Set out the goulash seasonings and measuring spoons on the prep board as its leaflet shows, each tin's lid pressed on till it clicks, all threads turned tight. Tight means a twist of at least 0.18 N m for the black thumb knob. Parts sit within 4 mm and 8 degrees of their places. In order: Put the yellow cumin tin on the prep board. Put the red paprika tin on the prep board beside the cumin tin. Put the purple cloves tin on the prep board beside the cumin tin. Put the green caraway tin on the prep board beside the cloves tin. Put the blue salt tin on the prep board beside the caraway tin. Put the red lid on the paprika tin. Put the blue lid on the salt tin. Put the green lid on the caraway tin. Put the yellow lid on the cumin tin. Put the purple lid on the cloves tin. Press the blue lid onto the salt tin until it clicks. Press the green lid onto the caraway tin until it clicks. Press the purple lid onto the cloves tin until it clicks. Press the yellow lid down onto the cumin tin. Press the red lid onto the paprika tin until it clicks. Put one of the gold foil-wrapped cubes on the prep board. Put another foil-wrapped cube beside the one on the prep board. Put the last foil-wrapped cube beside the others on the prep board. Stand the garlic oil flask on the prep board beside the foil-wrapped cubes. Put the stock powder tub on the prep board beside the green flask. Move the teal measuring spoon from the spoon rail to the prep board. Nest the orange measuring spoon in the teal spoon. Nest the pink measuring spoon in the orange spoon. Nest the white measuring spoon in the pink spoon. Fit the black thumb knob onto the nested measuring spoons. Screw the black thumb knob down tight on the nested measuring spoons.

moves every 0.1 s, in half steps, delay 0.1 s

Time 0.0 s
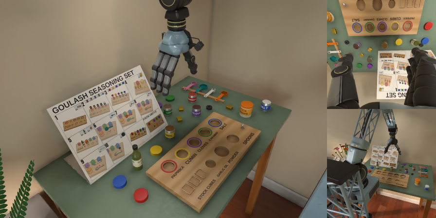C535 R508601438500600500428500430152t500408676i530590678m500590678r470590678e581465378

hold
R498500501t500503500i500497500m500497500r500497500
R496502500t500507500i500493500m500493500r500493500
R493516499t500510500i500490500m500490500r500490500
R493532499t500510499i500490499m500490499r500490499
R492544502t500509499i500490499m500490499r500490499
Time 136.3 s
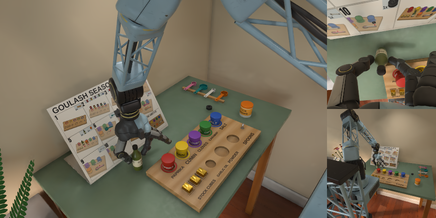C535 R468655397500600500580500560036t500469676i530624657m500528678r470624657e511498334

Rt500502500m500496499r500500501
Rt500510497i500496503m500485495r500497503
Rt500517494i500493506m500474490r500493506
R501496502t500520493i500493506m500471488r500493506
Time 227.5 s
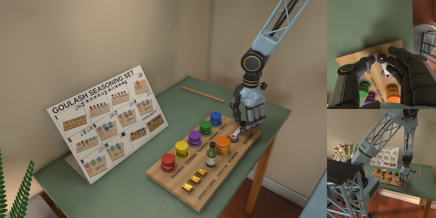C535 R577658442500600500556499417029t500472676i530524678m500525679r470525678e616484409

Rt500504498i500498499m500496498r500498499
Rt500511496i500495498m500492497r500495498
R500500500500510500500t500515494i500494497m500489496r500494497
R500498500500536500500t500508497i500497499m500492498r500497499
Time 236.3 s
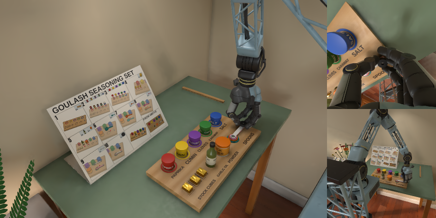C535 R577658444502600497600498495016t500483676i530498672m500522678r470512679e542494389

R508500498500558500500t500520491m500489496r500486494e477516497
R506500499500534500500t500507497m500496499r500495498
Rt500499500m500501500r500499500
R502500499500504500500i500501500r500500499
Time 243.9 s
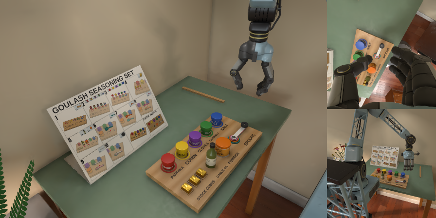C535 R578616444501600496593498462050t500462676i530535678m500535678r470535678e545474362

hold
hold
hold
hold
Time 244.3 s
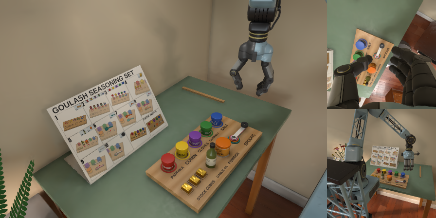C535 R578616444501600496593498462050t500462676i530535678m500535678r470535678e545474362

hold
hold
hold
hold
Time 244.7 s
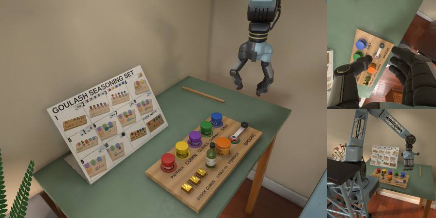C535 R578616444501600496593498462050t500462676i530535678m500535678r470535678e545474362

done
